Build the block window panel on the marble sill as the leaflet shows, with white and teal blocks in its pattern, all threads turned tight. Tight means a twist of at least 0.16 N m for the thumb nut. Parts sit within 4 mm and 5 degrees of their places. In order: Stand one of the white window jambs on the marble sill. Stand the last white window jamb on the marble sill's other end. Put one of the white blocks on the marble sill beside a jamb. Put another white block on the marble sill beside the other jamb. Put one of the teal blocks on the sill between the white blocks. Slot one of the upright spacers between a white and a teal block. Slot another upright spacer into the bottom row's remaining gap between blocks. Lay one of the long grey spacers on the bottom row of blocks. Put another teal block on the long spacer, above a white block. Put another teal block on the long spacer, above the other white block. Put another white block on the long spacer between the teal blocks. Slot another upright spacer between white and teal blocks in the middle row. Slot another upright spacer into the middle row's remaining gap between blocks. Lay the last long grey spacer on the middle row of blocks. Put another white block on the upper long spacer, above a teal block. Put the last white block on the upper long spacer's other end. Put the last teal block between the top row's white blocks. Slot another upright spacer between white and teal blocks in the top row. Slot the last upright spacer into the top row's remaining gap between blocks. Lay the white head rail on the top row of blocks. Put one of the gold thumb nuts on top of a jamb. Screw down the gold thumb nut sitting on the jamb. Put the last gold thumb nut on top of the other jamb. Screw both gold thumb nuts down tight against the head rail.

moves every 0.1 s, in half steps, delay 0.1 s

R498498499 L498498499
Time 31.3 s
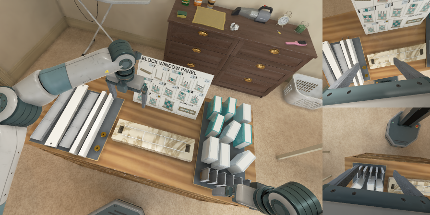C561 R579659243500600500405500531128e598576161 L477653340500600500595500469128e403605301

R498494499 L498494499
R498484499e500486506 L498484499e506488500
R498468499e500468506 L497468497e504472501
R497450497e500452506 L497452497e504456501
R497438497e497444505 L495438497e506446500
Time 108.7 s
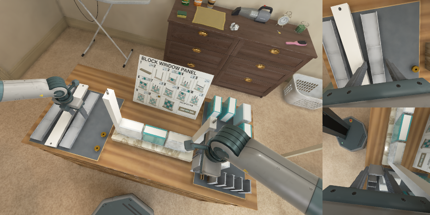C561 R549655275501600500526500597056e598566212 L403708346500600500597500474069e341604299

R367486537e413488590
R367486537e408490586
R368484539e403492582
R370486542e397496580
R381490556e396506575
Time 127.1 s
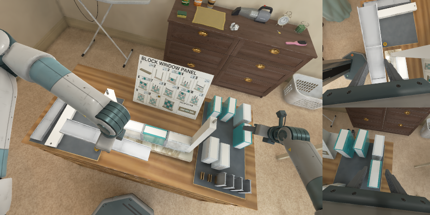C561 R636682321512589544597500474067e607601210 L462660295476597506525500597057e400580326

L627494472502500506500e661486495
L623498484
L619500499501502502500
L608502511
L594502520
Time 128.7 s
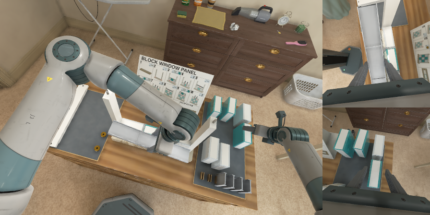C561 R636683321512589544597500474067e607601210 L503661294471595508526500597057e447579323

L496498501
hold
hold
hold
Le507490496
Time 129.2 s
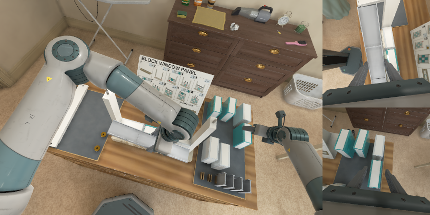C561 R636682321512589544597500474067e607601210 L503661295471595508526500597057e446579323

Le508466490
Le512446482
Le513434477
Le516432473
Le515444476
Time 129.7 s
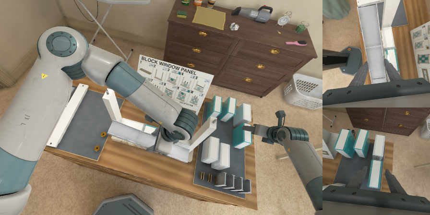C561 R636682321512589544597500474067e607600210 L503661295471595508526500597057e447572321

hold
hold
hold
R496516498 L502498518
R496534498 L507496536
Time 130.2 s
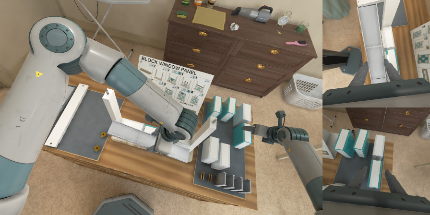C561 R636682321512589544597500474067e607600211 L503661295471595508526500597057e449564318

R496552498 L514498558
R496556498 L517498570
R496552498 L520500578501500497500
R496544498 L516502576
R496526498 L512518554500500488500e482522512
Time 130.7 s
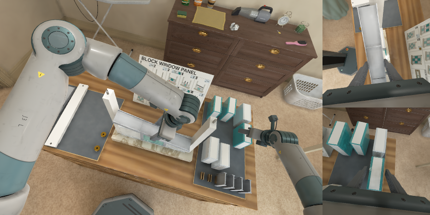C561 R636694321512589544597500474067e606607212 L507661308472596507525501597057e447567319

L505534530496500479500e464528519
L502550511493500471500
L499554503492500469500
L499552498492500469500
L499546498494500473500
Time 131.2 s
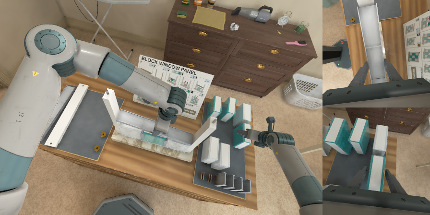C561 R635696321512589544597500474067e606609212 L508670314488599503525500597057e439573324

L501538497496500479500
L501532497497500488500
L501524497498500494500
L499520498
L499516498
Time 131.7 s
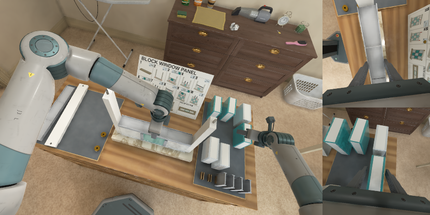C561 R635696321512589544597500474067e606609212 L509678314500600500526500597057e430580327

L498514497
L497510499
hold
hold
R499498498500500500460 L497502499500500500510
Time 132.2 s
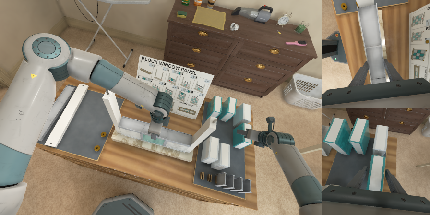C561 R635696321512589544597500474067e606609212 L509681314500600500526500597057e430582327

R497498499500500500460
R497498499500500500460
R496498498500500500490
R498498497500500500490 L499486498
R498498497500500500490 L499468498
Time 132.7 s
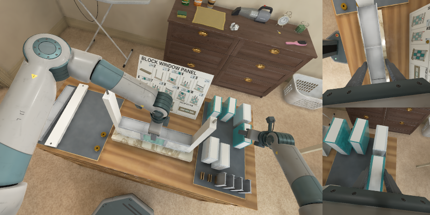C561 R635696321512589544597500474049e606609212 L509681314500600500526500597067e430582327

R498486497 L491448489e489468495
R498466497 L478434474
R497434499 L459440448
R496402498 L438456424
R495378496 L415474410500500500500e446474497
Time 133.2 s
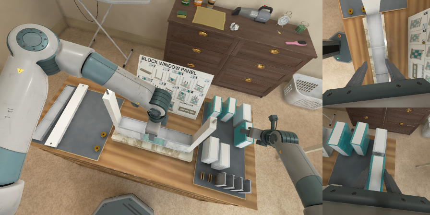C561 R635690321512589544597500474049e606606212 L505670309500600500526500597067e427575326

R498364497 L399484411500502500500e434480498
R488364489500496500500 L384490433500504500500e417490497
R467378476500490500500 L376492460498508501500e392502496
R440404453500482500500e523436444 L366494490498510501500e369512490
R413438430500472500500e531450423 L363494511498512501500e352520482
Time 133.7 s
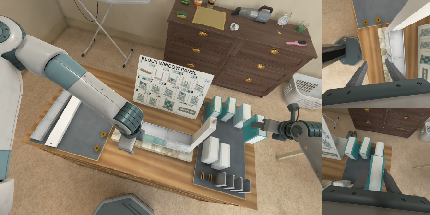C561 R633664319511589544597500477049e609591207 L482667295501600501529499596067e410571325

R395464413501466502500e534464413 L365496524498512501500e344528473
R388478406501462502500 L367496530499512503500e343536464
R387482404499460503500 L367496534499514503500e340544452
R387484404498460501500 L367496537499514503500e343550440
R385484405498460501500 L369496545499514503500e349554429
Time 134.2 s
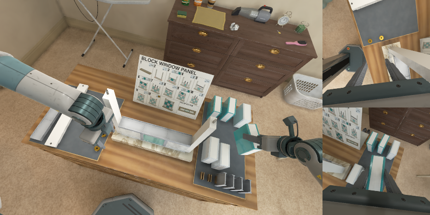C561 R611656301499589546600500503049e616582187 L453667300501600500538500593067e376577319

R385484405498462501500 L377494557501514502500e362568425
R385484405498462501500 L387494572501514502500e386570429
R385482405499460503500 L397492587501514502500
R383484412499458503500 L408490601499514503500
R376484421499458503500 L419488610499514503500
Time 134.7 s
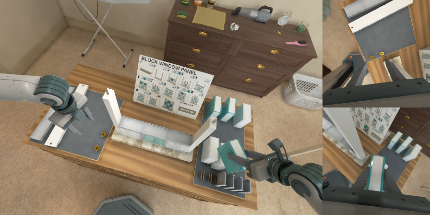C561 R589653283488589544596499528049e619580172 L430666313501600499546500589067e346592302

R368484441498458501500e498490501 L431492610502512503500
R360482462500458500500e490482533 L442502601502512503500
R355480487500458500500e484478563 L455516577
R354482507500458500500e477480589 L473532546
R356482521499460503500e470478603 L489532519503502501500
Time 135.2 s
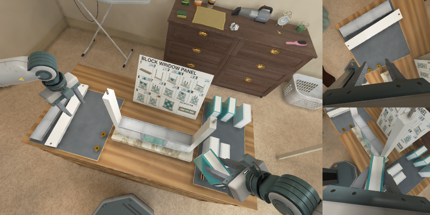C561 R558649272474589537581499558049e618577172 L415666335500600499554501584067e340596297

R357482527499460503500 L498520504
R360482527501462502500
R360482527501462502500 L501498497
R362482526501462502500
R361482529501462502500e435492617
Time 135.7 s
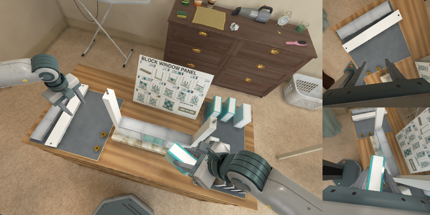C561 R530646278465589528563500578049e610573196 L415670337500600500555500583067e339597297

R363482528500462500500e427492615
R363482528500462500500e420494612
R367484534501464502500e417506610
R377488550501466502500
R398496571501474502500
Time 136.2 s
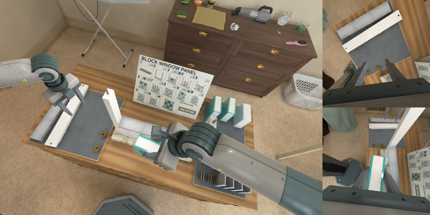C561 R497643286458589516536501593049e594571221 L414670337500600500555500583067e339597297

R427506593503482501500
R453514610503490501500
R474520617
R481526613
R478530598
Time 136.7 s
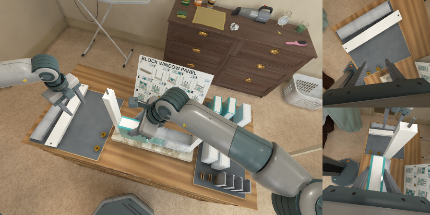C561 R484645305456589510525501597049e576578240 L415670337500600500555500583067e340597297

R472532574
R472528549
R480520528
R490510511
hold
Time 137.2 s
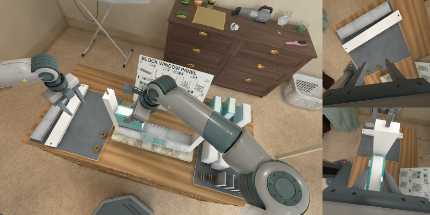C561 R478652321456589511525500597049e564586249 L414670337500600500555500583067e340597297

hold
hold
hold
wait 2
R504496495 L503496493
hold
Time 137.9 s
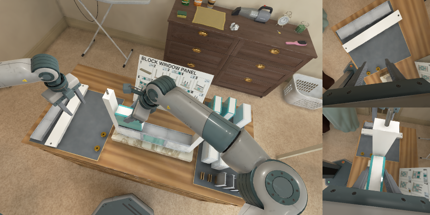C561 R478653322456589511525500597049e563586250 L414670337500600500555500583067e340597297

hold
hold
L501498497
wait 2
R498500497
R495506496
R495510496
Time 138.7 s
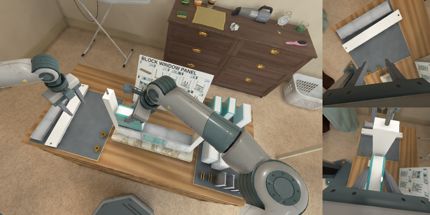C561 R478653322456589511525500597049e564586249 L415670337500600500555500583067e340597297

R496512498
R498510497
R501510497
R501510497
R501510497e495508503
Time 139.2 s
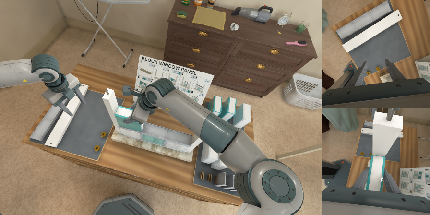C561 R477656322456589511525500597049e563588250 L415670337500600500555500583067e340597297

R499506496e495506503
Re495504503
hold
hold
R502502496500500500516
hold
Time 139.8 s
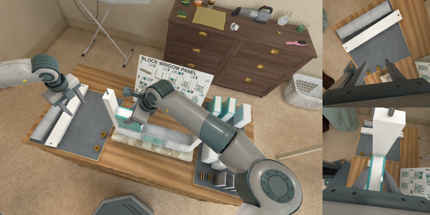C561 R477657322456589512525500597049e563589250 L415670337500600500555500583067e340597297

R501500497
hold
R499486496
R499466496
R501440494
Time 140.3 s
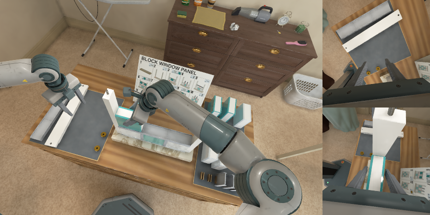C561 R477657322456589511525500597065e563589250 L415670337500600500555500583067e340597297

R501414494
R507410471502496499500
R514430431503490493500e527442472
R524456394503484491500e547444459
R533478371504480488500
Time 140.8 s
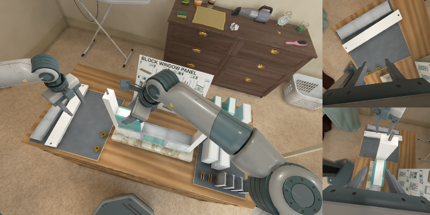C561 R478641316458590511522498598065e565579247 L415670337500600500555500583067e340597297

R550490372503478486500
R571500382505476485500
R594508403503476483500
R611516425505476485500e575500436
R626520444503478486500e573508436
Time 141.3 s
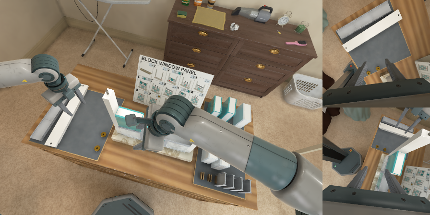C561 R492640291466594509505493600065e580571234 L415670337500600500555500583067e340597297

R633522456503478486500e570514435
R634522460503480486500e567518435
R635522462503480486500e563518432
R632522461503480486500
R632522461505478485500
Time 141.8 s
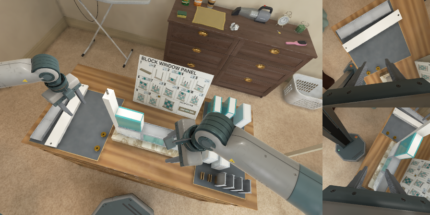C561 R520645283474596507489490599065e596573219 L415670337500600500555500583067e340597297

R633522463505478485500
R633522463503478483500
R633522463505480485500e544516428
R633522466505480485500e539514429
R635522469505480485500e534514432
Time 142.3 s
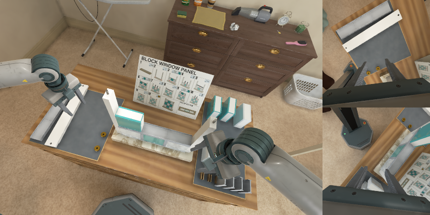C561 R549650275483598507472488595065e608578203 L415670337500600500555500583067e340597297

R635524476505480485500
R637524487505480485500
R636526497505480485500
R636528504505480485500
R635528512505480485500
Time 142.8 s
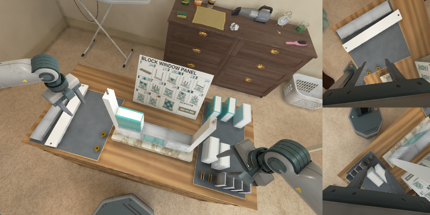C561 R578656272492599508456489589065e615582188 L415670337500600500555500583067e340597297

R635528517505480485500e507518488
R635528519505478485500
R633528520506478484500
R633528520506480484500
R634528522506480484500
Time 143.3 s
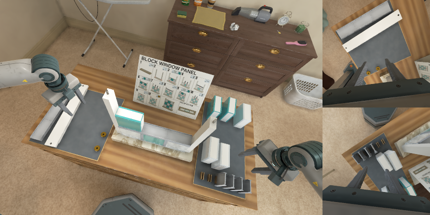C561 R607662276500599511442491581065e617587184 L415670337500600500555500583067e339597297

R634528522506480484500
R632528523506480484500
R632528523506480484500
R632526523506480484500
R632526523506480484500
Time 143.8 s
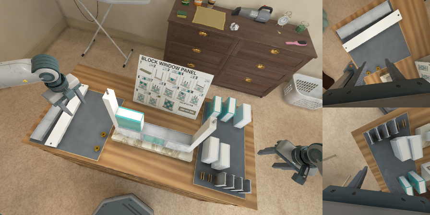C561 R636669281509598515429495571065e618593186 L415670337500600500555500583067e339597297

R624530524506480487500
R607536521506482487500
R579540515505488489500
R544544509
R517536503502498496500
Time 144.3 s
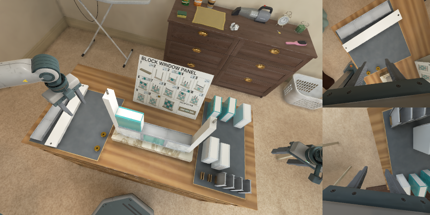C561 R660677285514597519421500561065e615600194 L415670337500600500555500583067e339597297

hold
hold
R499500498
hold
hold
B502500504
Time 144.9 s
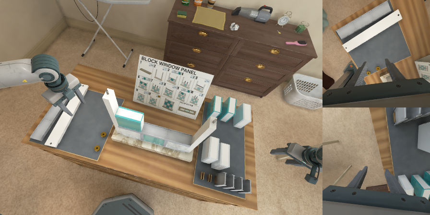C561 R661681286515597520420500560065e615603195 L415670337500600500555500583067e339597297

B507500517
R497498499 B515500535
B522500551
B526500562
B528500567
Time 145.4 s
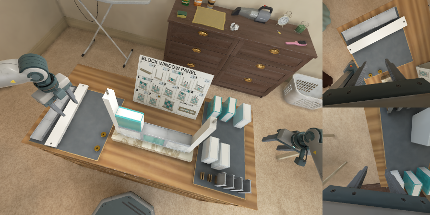C561 R654680307513597522415500553065e615603214 L404669336500600500547500588067e332597291

B528500565
B524499557
B518499545
B511500528
hold
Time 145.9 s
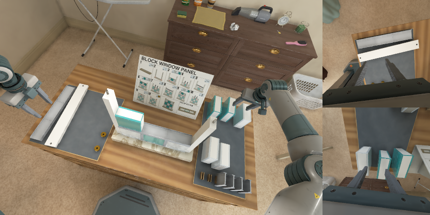C561 R629681355509597523406500535065e610603257 L379670334500600500529500596067e317597272

hold
hold
hold
hold
hold
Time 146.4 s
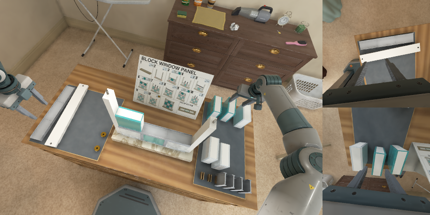C561 R625680361508597524405500532065e609603261 L375670332500600500526500597067e316597271

hold
hold
hold
R495518497
R492540500502498499500
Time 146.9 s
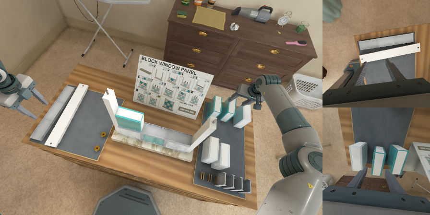C561 R625681362508597524405500532065e609603261 L375670332500600500526500597067e316597271

R492562500
R496566499
R499562498
R501552498
R501534498
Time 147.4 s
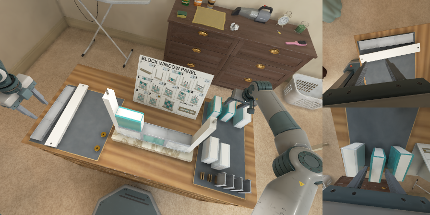C561 R623692362508597525405500531065e608609262 L375670332500600500526500597067e316597271

hold
hold
hold
R499498496500500500460
R499498496500500500460
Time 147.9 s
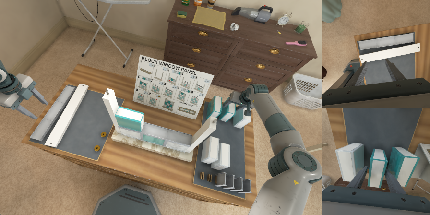C561 R624697362508597525405500532065e607612263 L375670332500600500526500597067e316597271

R499498496500500500460
R499498496501500502490
R499498496501500502490
R499498498500500500490
R499494498
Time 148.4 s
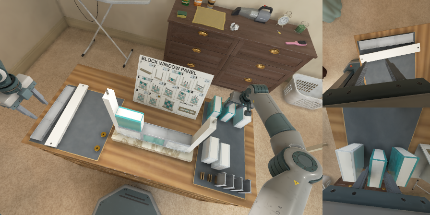C561 R623697362508597525405500532049e607612262 L375670332500600500526500597067e316597271

R499478498
R501454498
R501424496
R501398496
R499378496
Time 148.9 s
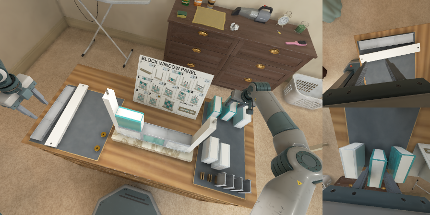C561 R623691362508597524405500531049e608609262 L375670332500600500526500597067e316597271

R498370494501502502500
R492372484501504502500
R484384465500510500500
R469416432500520500500
R455448402500530500500e550456423
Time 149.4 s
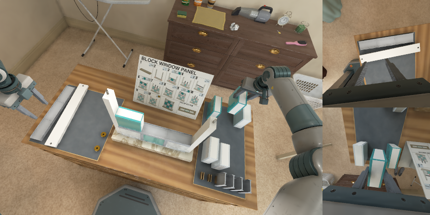C561 R622665360509597525406500534049e612595258 L375670332500600500526500597067e316597271

R444474382501536502500e552468416
R440484377501536502500e545474420
R438488376499536502500
R438490376499538502500
R438488378499538502500
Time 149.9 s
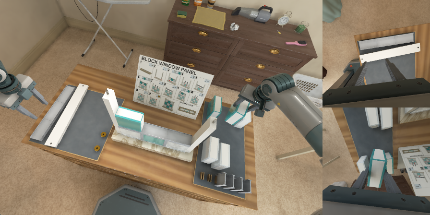C561 R611658338515596523417500556049e623588240 L375670332500600500526500597067e316597271

R438488376499538502500
R438486376498538501500
R438488376498538501500e515490457
R438488376498538501500e511484462
R438488378499538502500
